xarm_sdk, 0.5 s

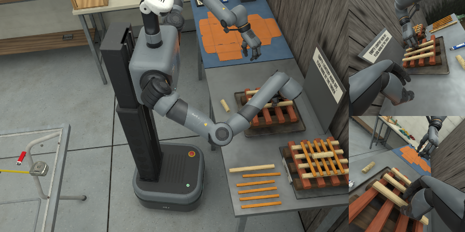R 574 10 942, 0 1 -100, -23 97 1, 20, tips 17 30 124, 25 66 125, 6 66 124, -13 42 57. L 463 266 1004, 1 0 -100, -77 63 -1, 25, tips 17 -26 124, 25 -67 125, 6 -68 124, -13 -40 67. Base. Camera 350 -1026 2100, -15 61 -77, 99 14 -9
right.set_servo_cartesian([573.5, 9.7, 942.2, 179.6, 0.2, -166.9])
right.set_gripper_position(174)
right.move_thumb(16.5, 29.5, 123.7)
right.move_index(25.2, 65.6, 124.7)
right.move_middle(5.6, 65.7, 124.2)
right.move_ring(-13.4, 41.6, 56.7)
left.set_servo_cartesian([463.4, 266.3, 1003.7, -179.5, 0.3, -129.3])
left.set_gripper_position(218)
left.move_thumb(16.7, -26.2, 123.6)
left.move_index(25.3, -67.1, 124.7)
left.move_middle(5.6, -67.6, 124.3)
left.move_ring(-13.1, -40.0, 66.5)
base.move(0.0, 0.0, 0.0)

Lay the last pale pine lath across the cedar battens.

right.set_servo_cartesian([543.6, -95.0, 945.3, 179.4, -0.1, -167.5])
right.set_gripper_position(195)
right.move_thumb(16.4, 27.3, 123.7)
right.move_index(25.0, 65.8, 124.7)
right.move_middle(5.6, 65.9, 124.2)
right.move_ring(-13.3, 40.6, 65.3)
left.set_servo_cartesian([463.1, 266.2, 1003.9, -179.5, 0.3, -129.3])
left.set_gripper_position(221)
left.move_thumb(16.8, -26.0, 123.6)
left.move_index(25.1, -67.2, 124.7)
left.move_middle(5.6, -67.0, 124.2)
left.move_ring(-13.3, -40.0, 65.8)
